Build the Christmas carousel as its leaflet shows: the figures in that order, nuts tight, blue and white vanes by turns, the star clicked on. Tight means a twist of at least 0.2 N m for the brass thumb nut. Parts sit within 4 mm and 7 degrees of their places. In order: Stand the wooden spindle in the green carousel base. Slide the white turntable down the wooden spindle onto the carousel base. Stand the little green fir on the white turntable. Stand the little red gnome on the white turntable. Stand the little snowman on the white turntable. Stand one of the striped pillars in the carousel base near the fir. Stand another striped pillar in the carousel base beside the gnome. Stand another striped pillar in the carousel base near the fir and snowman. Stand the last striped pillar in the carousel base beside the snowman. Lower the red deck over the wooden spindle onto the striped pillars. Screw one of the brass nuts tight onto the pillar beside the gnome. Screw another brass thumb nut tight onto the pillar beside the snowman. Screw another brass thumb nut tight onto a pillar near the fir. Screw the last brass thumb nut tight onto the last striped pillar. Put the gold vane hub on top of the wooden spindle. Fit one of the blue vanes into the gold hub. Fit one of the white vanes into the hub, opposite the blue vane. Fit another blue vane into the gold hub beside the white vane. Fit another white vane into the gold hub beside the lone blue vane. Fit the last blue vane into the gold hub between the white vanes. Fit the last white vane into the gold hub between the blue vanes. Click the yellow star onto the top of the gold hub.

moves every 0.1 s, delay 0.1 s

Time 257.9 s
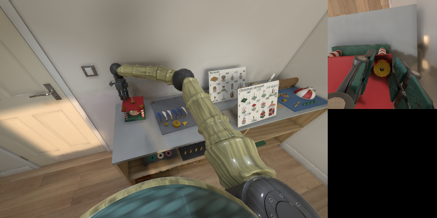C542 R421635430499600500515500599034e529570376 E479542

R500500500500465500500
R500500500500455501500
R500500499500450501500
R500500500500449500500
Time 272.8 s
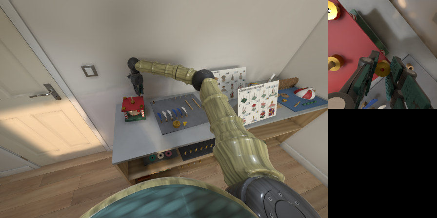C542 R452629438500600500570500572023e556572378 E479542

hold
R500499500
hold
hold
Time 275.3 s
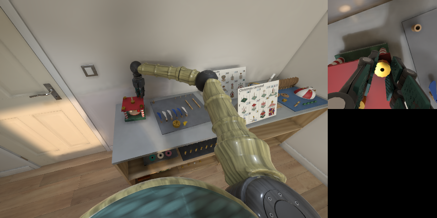C542 R454634436498600500591502458023e560573378 E479542

R500501500499551499500
R500501500499551499500
R500501500499550499500
R500501500499550499500e498500500
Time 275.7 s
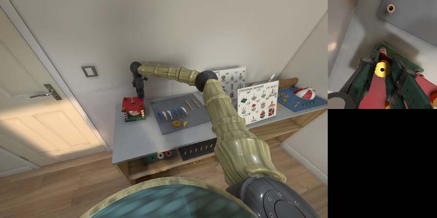C542 R454635436498600500536501407023e560573379 E479542

R500501500499550499500
R500501500499551499500
R500501500499551499500
R500501500499551499500e498499500
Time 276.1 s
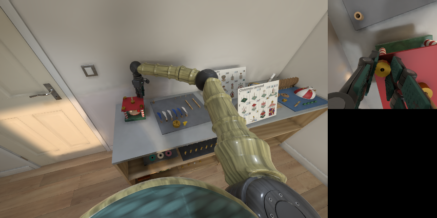C542 R454634436499600500461499408023e560572378 E479542

R500501500499550499500
R500501500500550499500
R500501500500551499500e499500500
R500501500499551499500
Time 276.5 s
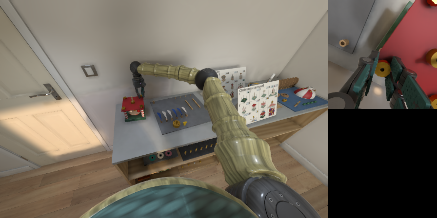C542 R454634436499600500408499461023e559570378 E479542

R500501500499550499500
R500501500500550499500
R500501500500550499500e500500500
R500501500500550499500
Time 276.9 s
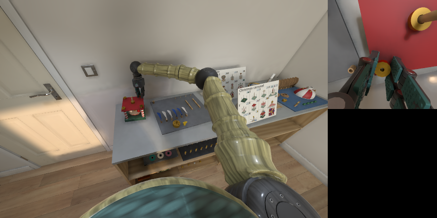C542 R454634436498600499407499535023e559570378 E479542

R500501500499551499500
R500501500499551499500
R500501500499550498500
R500501500499550498500e497500500
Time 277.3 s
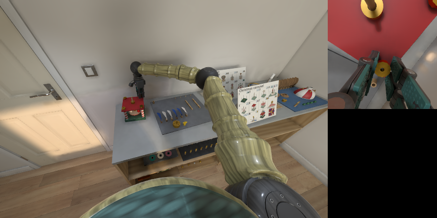C542 R454634436498600499458500591023e560569378 E479542

R500501500499545499500
R500501500499537499511
R500501500499523499500
R500501500500509500500
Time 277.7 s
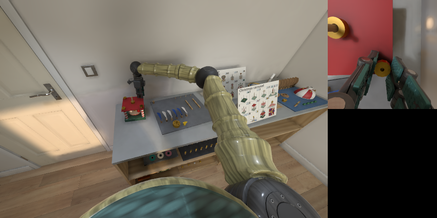C542 R454634436499600499518501598032e559568378 E479542

hold
hold
R499499499499491500500
R499500499500479500500
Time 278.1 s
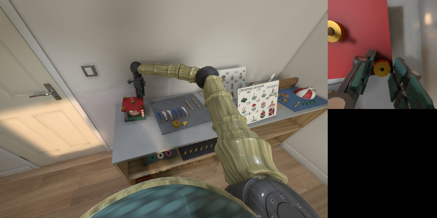C542 R454635436498600499520501598034e560568378 E479542

R500500500500467500500
R500499500500457500500
R499499500500452501500
R499500499500450501500e502507500
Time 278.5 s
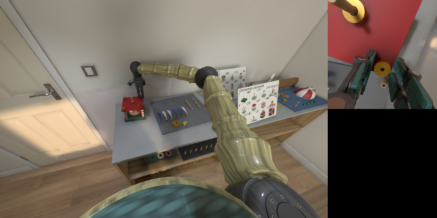C542 R454634436499600499466501594034e559568378 E479542

R500500499501450500500
R500500500501450500500
R500499500500450501500
R500499499500451501500
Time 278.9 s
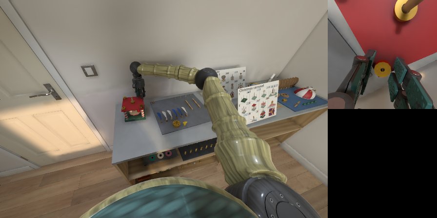C542 R454635436499600499411500545034e559570378 E479542

R500500500500451500500
R500500500500450500500e500505500
R499500500500450501500
R500500499500451501500
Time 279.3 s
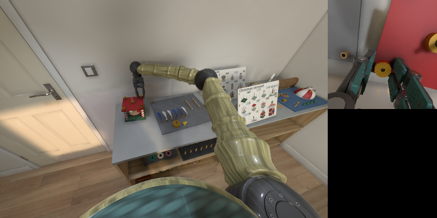C542 R454635436499600499404499471034e559571378 E479542

R500500499501451501500
R499500500501450501500
R499500500500450500500e499503500
R500499500500451500500
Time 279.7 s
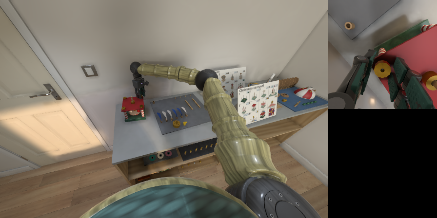C542 R454635436498600500451499413034e560572378 E479542

R500500500500451500500
R500499500500450501500e501503500
R500500499500450501500
R500500500501450500500
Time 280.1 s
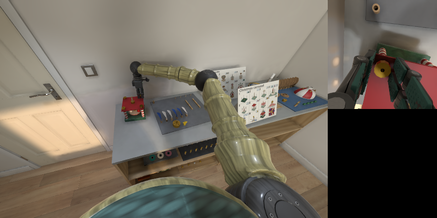C542 R454634436498600499524500403034e560572378 E479542

R500499500501450500500
R499499499500451501500e499504501
R499500499500451501500
R500500500500450500500
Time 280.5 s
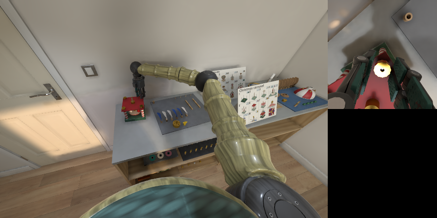C542 R454635436498600500584502446034e560574378 E479542

R501500500500450500500
R500499500500451500500e499503500
R500500499500451501500
R499500499500450501500
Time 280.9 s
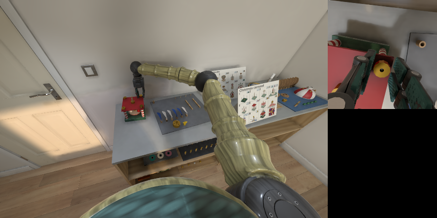C542 R454634436498600499598502518034e560573378 E479542

R500499500501452500500
R500500499501460500500
R499500499500471500500
R500500500500485500500
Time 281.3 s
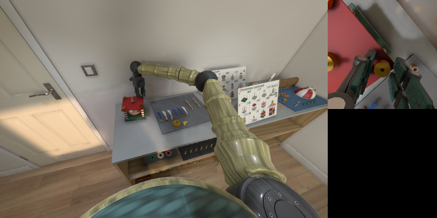C542 R454634436498600499567502574034e560574378 E479542

hold
hold
R499499499500500500466
hold
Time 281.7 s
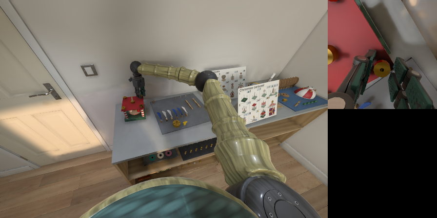C542 R454634436498600499561502580034e560573378 E479542

hold
R500500500
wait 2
R500500500500512500500e501503500
R500500500500525500500
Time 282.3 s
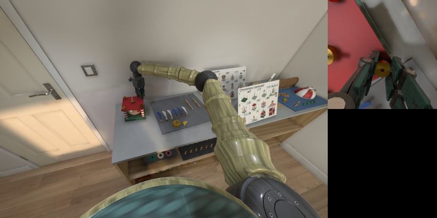C542 R454634436498600499561502580023e560573378 E479542

R500500500500537500500
R500500500500546499500
R500500500499549499500e499500500
R500500500500549500500
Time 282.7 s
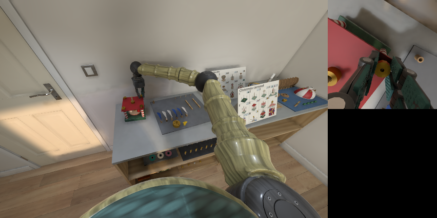C542 R454634436498600499596502529023e560574378 E479542

R500500500500550499500
R500500500499550499500
R500500500500550499500e500502500
R500500500500549499500
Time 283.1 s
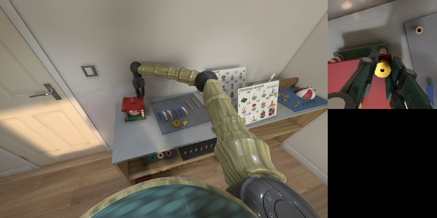C542 R454635436498600499593502464023e560573378 E479542

R500500500500549499500
R500500500500550499500
R500500500499550499500
R500500500499550499500
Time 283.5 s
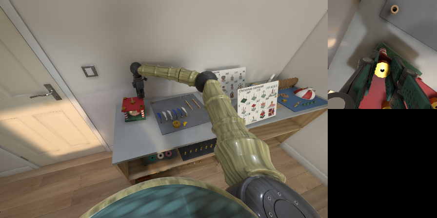C542 R454635436498600500543501410023e560574378 E479542

R500500500499550499500
R500500500499550499500e498501500
R500500500500550499500
R500500500500549499500
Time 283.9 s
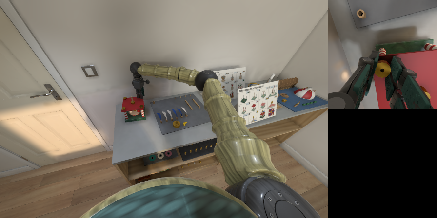C542 R454635436499600500469499405023e560573378 E479542

R500500500500549499500
R500500500500550499500
R500500500499550499500e498499500
R500500500499550499500
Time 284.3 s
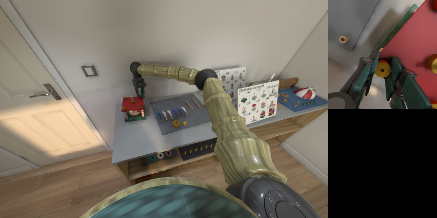C542 R454635436499600500412499452023e560571378 E479542

R500500500500550499500
R500500500500550499500e499499500
R500500500500549499500
R500500500500549499500
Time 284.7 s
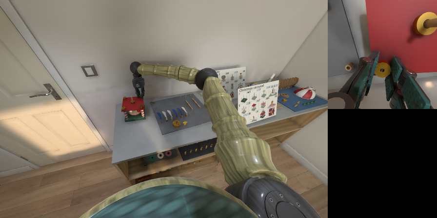C542 R454635436498600499403499525023e560570378 E479542

R500500500499550499500
R500500500499550499500e499500500
R500500500499550499500
R500500500499550499500
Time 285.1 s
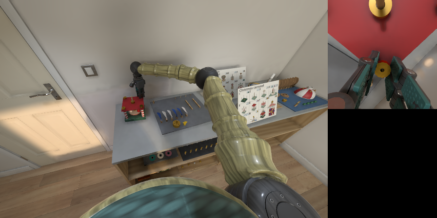C542 R454635436498600499447500585023e560569378 E479542

R500500500499546499500
R500500500499537499500
R500500500499525499511
R500500500499511499500
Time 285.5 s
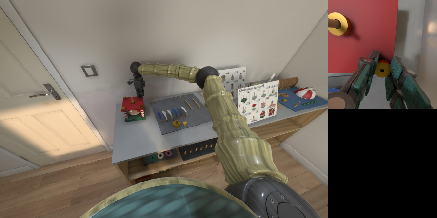C542 R454635436498600499512501599023e560568378 E479542

hold
R500499499500500500500
R500499499500495500500
R500499500500483500500e501505500
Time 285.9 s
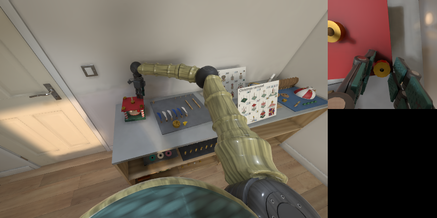C542 R454635436498600499522501598034e559567378 E479542

R499500500500470500500
R499501500500460500500
R499499499500453501500
R500499499500450501500
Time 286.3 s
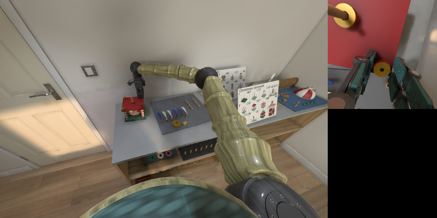C542 R454635436499600499480501598034e559569378 E479542

R500499499501450500500
R500500500501451500500e501505500
R499499500500450501500
R500500500500450501500
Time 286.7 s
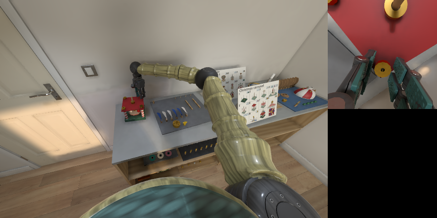C542 R454635436499600499418500558034e559570378 E479542

R500500500500450500500
R500500499500451500500
R499500499500451501500e502505500
R500500500501450501500
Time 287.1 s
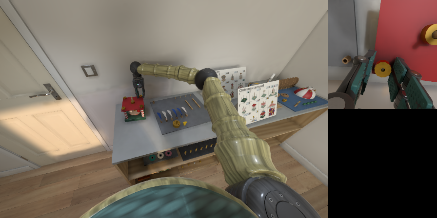C542 R454635436499600499401499486034e559570378 E479542

R500500500501450501500
R500499500500450500500
R500499499500451500500
R499499499500451500500e502504499
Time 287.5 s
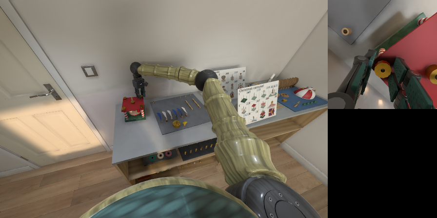C542 R454635436499600500438499422034e560572378 E479542

R500500500500450501500
R500500500500450501500
R500499500501451500500
R499499500501451500500
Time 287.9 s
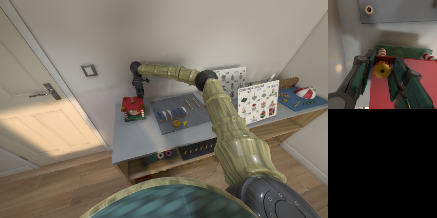C542 R454634436498600499509500400034e560573378 E479542

R499499500500450501500e501504500
R500500500500450501500
R500500500500450500500
R500500499500450500500
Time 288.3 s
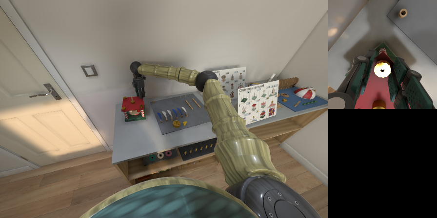C542 R454635436498600500581502441034e560574378 E479542

R499499499500450500500e499503500
R500499499500451500500
R500500500500451501500
R500499500500450501500
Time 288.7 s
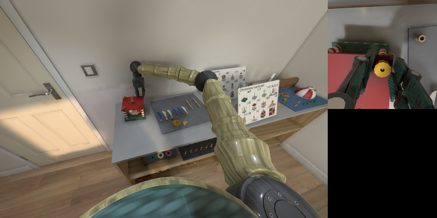C542 R454633436498600499600502503034e560573378 E479542

R500500499501451500500
R499500499501458500500e500502500
R500500500500467500500
R500500500500481500500
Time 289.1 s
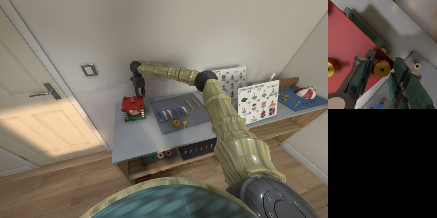C542 R454634436498600499573502568034e560574378 E479542

R500500499500493500500
hold
R499499500500500500466
hold
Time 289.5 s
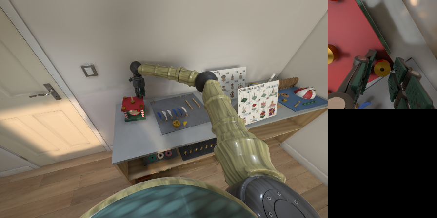C542 R454634436498600499560502580034e560575378 E479542

hold
hold
hold
hold
R500500500500512500500
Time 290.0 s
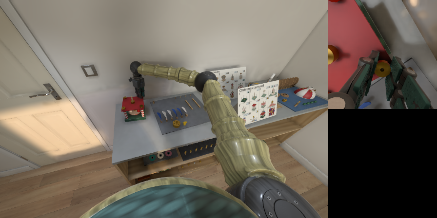C542 R454634436498600499560502580023e560575378 E479542

R500500500500526500500
R500500500500537500500e501501500
R500500500500545500500
R500500500500549499500
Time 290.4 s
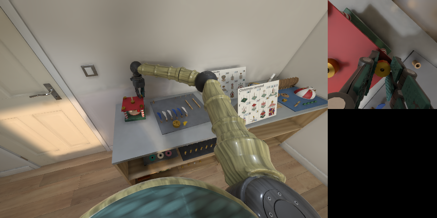C542 R454634436498600499584502555023e560574378 E479542

R500500500500550499500e500500500
R500500500500550499500
R500500500499550499500
R500500500499550499500
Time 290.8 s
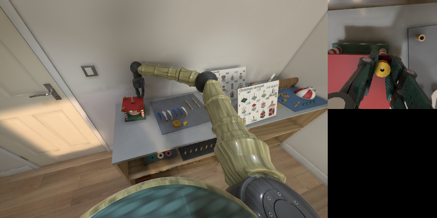C542 R454635436498600500596502473023e560574378 E479542

R500500500499550499500
R500500500500549499500e499499500
R500500500500550499500
R500500500499550499500
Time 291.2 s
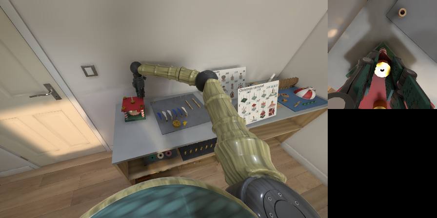C542 R454634436498600500560501420023e560573378 E479542

R500500500499550499500
R500500500499549499500e498500500
R500500500499549499500
R500500500499550499500
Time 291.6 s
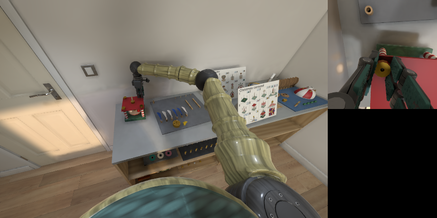C542 R454634436499600500488500401023e560572378 E479542

R500500500500550500500
R500500500500550500500e501500500
R500500500500550499500
R500500500500550499500
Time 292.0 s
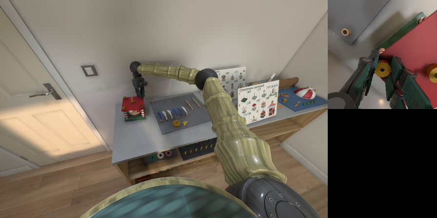C542 R454634436499600500423499436023e560571378 E479542

R500500500499550499500
R500500500499550499500e498499500
R500500500500550499500
R500500500500549499500
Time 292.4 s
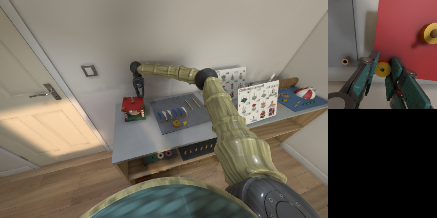C542 R454634436499600499400499507023e560570378 E479542

R500500500500549499500e500500500
R500500500499550499500
R500500500499550499500
R500500500499550498500
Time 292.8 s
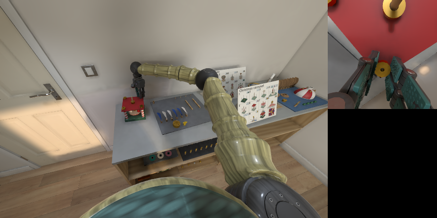C542 R454635436498600499432499573023e560570378 E479542

R500500500499550498500
R500500500499546499500
R500500500499537500500e500500500
R500500500499525499511
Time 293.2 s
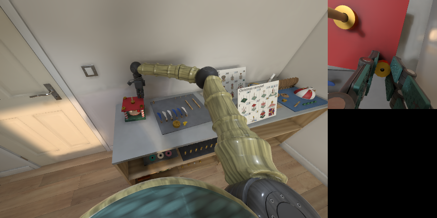C542 R454635436498600499499501600023e560568378 E479542

R500500500499511500500
hold
R500500499500500500500
R500500499500495500500
